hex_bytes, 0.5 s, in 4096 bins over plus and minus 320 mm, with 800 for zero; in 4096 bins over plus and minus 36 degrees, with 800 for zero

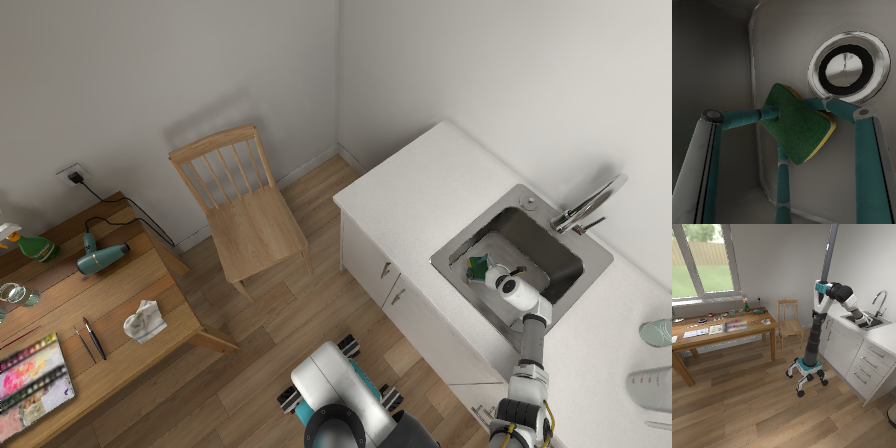R 541 1199 421, 2 82 58, -3 58 -82, 39, tips 0 -15 198, 29 16 199, -26 14 199. Base. Camera 1966, 0 89 45, 100 0 0

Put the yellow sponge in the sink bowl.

7FF7FA7FD800800800DD3800800800800800800800800800800800800
